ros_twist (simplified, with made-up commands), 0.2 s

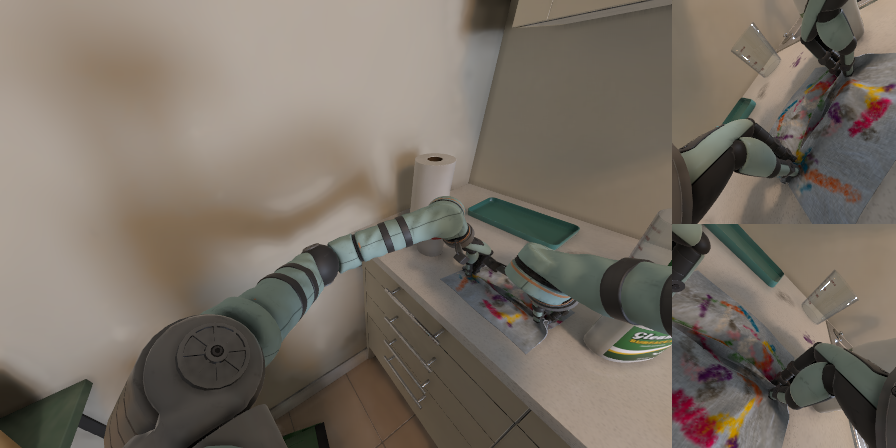R 588 23 923, 0 0 -100, 89 -46 0, 0, tips 13 32 105, 18 42 105, 4 38 105. L 625 171 924, 0 0 -100, -84 54 0, 0, tips 12 -32 106, 17 -43 106, 4 -41 106. Base. Head 48 28. Camera 129 69 1373, 51 66 -55, 74 -67 -11

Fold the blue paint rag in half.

right_twist: {linear: {x: 0.000, y: 0.000, z: 0.000}, angular: {x: 0.00, y: 0.00, z: 0.00}}
right_gripper: {position: 0.000}
right_thumb: {thumb_x: 0.000, thumb_y: 0.000, thumb_z: 0.000}
right_index: {index_x: 0.000, index_y: 0.000, index_z: 0.000}
right_middle: {middle_x: 0.000, middle_y: 0.000, middle_z: 0.000}
left_twist: {linear: {x: 0.000, y: 0.000, z: 0.000}, angular: {x: 0.00, y: 0.00, z: 0.00}}
left_gripper: {position: 0.000}
left_thumb: {thumb_x: 0.015, thumb_y: -0.075, thumb_z: -0.058}
left_index: {index_x: -0.010, index_y: 0.051, index_z: -0.039}
left_middle: {middle_x: 0.000, middle_y: 0.029, middle_z: -0.018}
cmd_vel: {linear: {x: 0.000, y: 0.000}, angular: {z: 0.00}}
head: {pan: 0.00, tilt: 0.00}
